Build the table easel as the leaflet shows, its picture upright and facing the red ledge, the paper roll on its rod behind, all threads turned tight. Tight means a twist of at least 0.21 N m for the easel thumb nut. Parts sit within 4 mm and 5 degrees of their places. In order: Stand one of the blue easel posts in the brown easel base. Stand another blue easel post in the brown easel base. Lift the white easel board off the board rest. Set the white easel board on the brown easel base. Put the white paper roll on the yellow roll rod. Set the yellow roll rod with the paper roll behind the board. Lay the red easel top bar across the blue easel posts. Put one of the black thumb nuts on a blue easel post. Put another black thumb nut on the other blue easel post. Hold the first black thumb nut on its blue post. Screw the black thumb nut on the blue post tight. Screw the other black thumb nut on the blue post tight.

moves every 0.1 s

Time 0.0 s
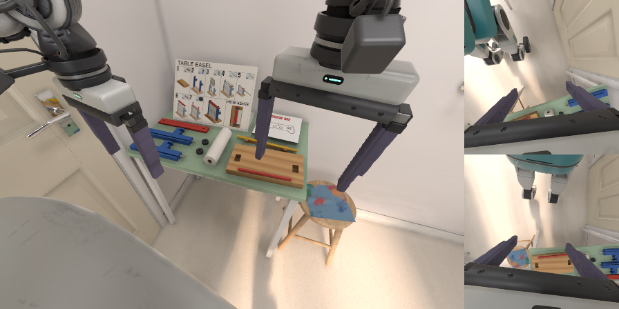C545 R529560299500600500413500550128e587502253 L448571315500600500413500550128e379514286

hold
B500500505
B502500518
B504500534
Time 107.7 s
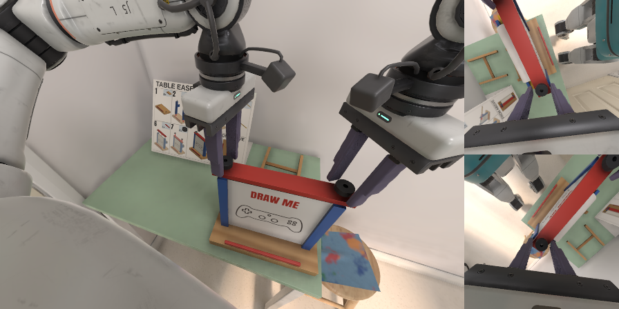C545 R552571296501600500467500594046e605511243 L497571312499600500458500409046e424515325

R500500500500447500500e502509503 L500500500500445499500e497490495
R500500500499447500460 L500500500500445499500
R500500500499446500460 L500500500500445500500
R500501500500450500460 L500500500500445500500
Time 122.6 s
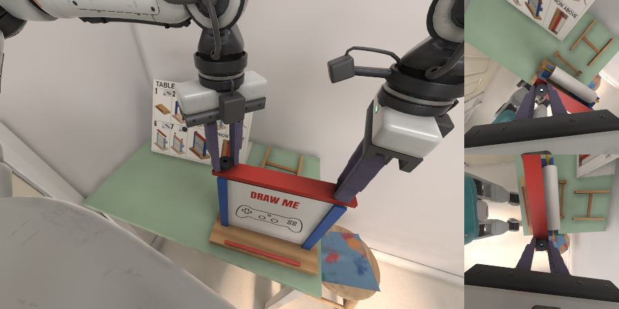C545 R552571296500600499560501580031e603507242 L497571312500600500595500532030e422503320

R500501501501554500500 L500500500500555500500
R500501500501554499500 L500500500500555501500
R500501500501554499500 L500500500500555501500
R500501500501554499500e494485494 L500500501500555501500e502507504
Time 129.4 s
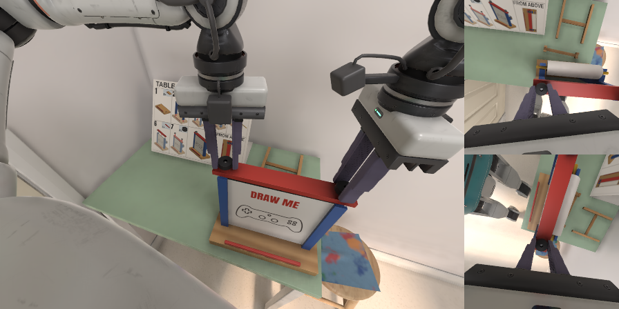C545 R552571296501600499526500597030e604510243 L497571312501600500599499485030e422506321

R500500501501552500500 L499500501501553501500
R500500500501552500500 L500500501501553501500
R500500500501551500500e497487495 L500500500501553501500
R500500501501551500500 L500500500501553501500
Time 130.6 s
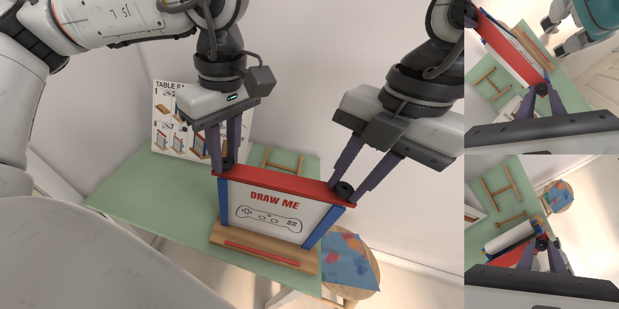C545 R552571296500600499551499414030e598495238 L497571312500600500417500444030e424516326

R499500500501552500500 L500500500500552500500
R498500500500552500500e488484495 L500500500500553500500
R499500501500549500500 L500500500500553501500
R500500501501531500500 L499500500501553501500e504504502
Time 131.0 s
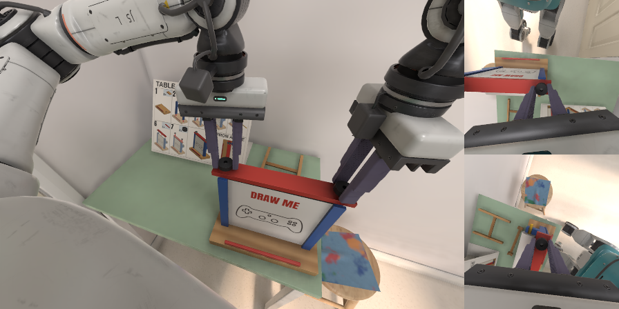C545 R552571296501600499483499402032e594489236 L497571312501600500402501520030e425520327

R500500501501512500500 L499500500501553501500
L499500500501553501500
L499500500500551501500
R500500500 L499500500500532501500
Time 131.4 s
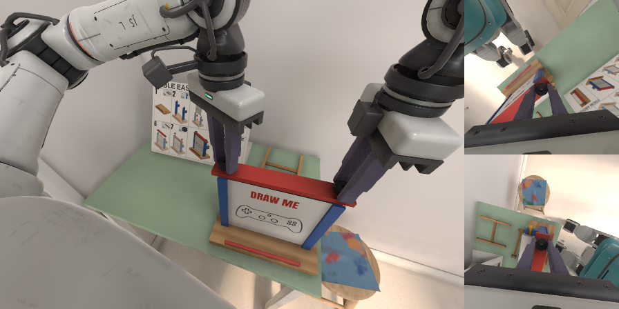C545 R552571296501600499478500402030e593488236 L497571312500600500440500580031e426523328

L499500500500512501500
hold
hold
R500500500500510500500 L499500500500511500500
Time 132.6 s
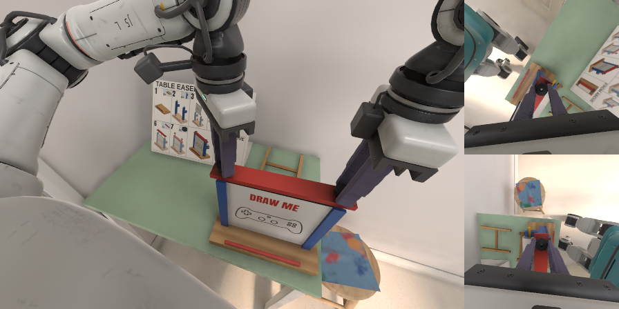C545 R551571294501600502461502408031e592485233 L497571310500600502461499592031e426523328

L498501496
hold
R500501500 L499501500
R501501503 L499501503498500500500
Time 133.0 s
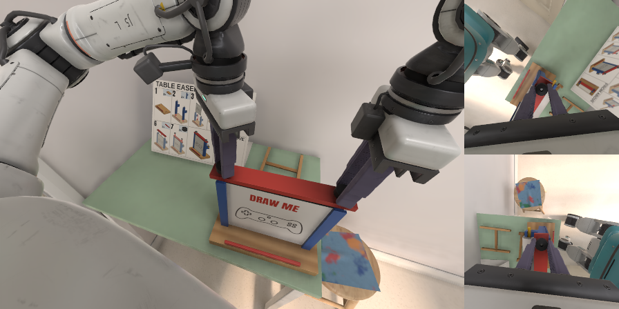C545 R551571294501600501461502408030e592485233 L497571310500600501461499592031e427523328

R501501503 L500501504
R501500503499501500520 L500501503499500500519
hold
hold
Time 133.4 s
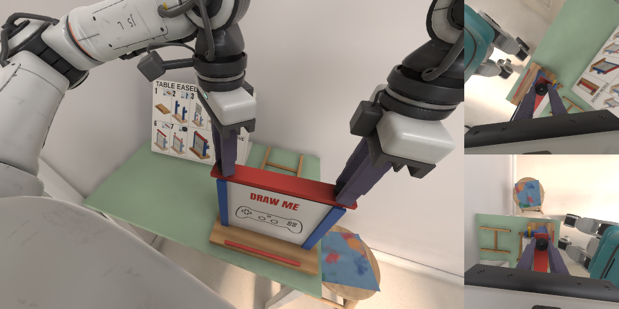C545 R552571295501600500460500408038e592486234 L497571311500600500461500592031e426523328

hold
R500500501500500500500
hold
R500499500 L500498500
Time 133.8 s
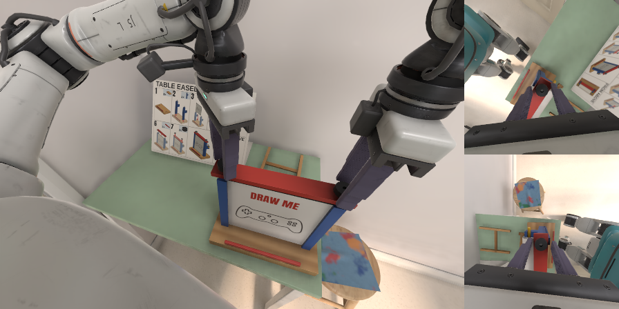C545 R552571295501600500460500408050e592486234 L497571311500600500461500592050e426524328

R499493500 L500492500
R499485500 L500485500e501489498
R500476500 L500476500e501479495
R500469500 L500469500e502477494
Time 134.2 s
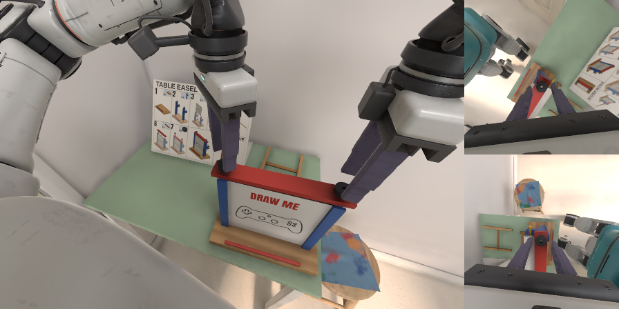C545 R552563295501600500460500408050e591484233 L497563311500600500461500592050e426519327

R500468499 L500468499e502477493
R500470500 L500470500e502477492
R500476500 L500477500e502483494
R500483500 L501484500e502487495
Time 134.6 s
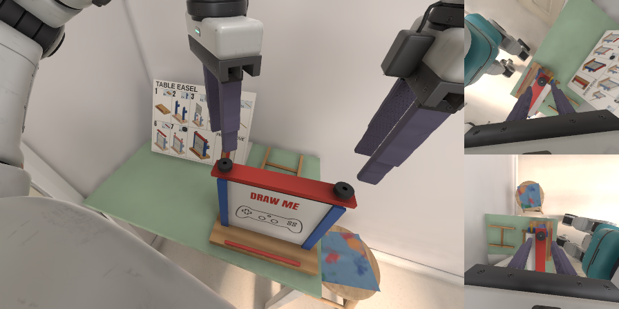C545 R552551295501600500460500408050e589481230 L497551311500600500461500592050e427510324

R500492500 L500492500
hold
L500500501
hold
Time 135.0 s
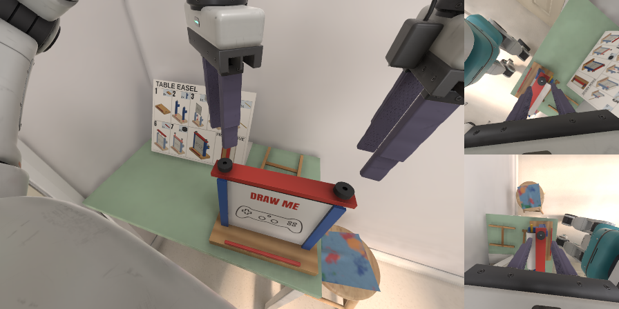C545 R552550295501600500460500408050e589481230 L497550311500600500461500592050e427508323

L500500500
R500500500
hold
hold
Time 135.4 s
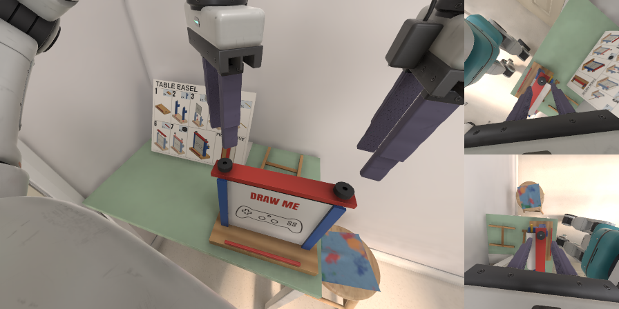C545 R552550295501600500460500408050e589481230 L497550311500600500461500592050e427508323

hold
hold
hold
hold
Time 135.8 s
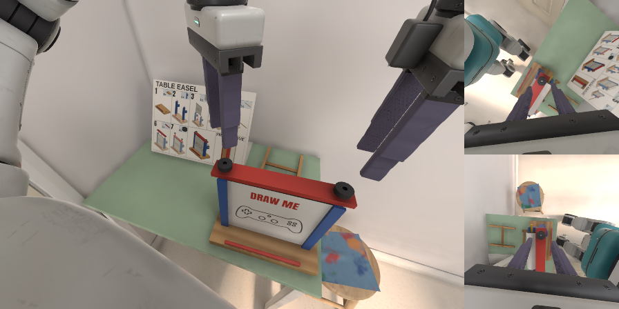C545 R552550295501600500460500408050e589481230 L497550311500600500461500592050e427508323

done
